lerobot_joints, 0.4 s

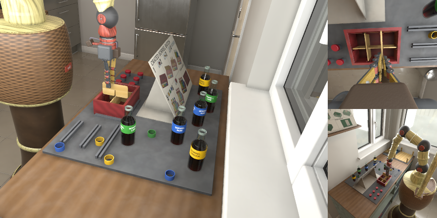R joints 12 14 47 107 1 12 -8, 424 -83 139, 0 0 -100, -10 -100 0, 3. Torso joints 411. Base. Camera 747 -1034 649, -7 84 -53, 99 14 9
{"j1.pos": 12.2, "j2.pos": 13.8, "j3.pos": 46.7, "j4.pos": 107.2, "j5.pos": 1.0, "j6.pos": 11.9, "j7.pos": -7.5, "grip.pos": 2, "t1.pos": 411.0, "forward.pos": 0.0, "left.pos": 0.0, "turn_left.pos": 0.0}

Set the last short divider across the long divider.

{"j1.pos": 12.1, "j2.pos": 17.6, "j3.pos": 48.4, "j4.pos": 104.7, "j5.pos": 1.1, "j6.pos": 9.1, "j7.pos": -7.5, "grip.pos": 0, "t1.pos": 411.0, "forward.pos": 0.0, "left.pos": 0.0, "turn_left.pos": 0.0}
